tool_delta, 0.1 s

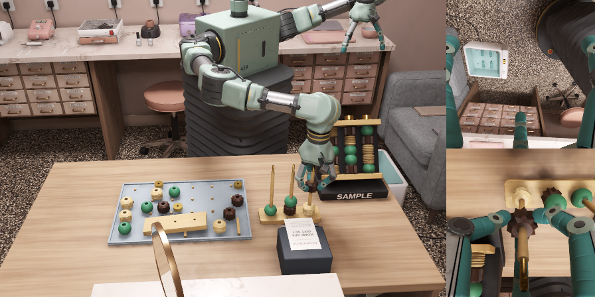R 238 736 945, 0 100 1, -88 0 47, 30, tips 0 -22 146, 22 11 146, -19 12 146. L 476 520 1477, 0 100 0, -78 0 -62, 142, tips 0 82 147, 71 -41 147, -71 -41 147. Base. Camera 859, -1 54 84, 100 2 0

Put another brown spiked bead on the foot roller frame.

R501501515500500500485t500513495i482490491m517491492 L500500500500500500500 B500500500
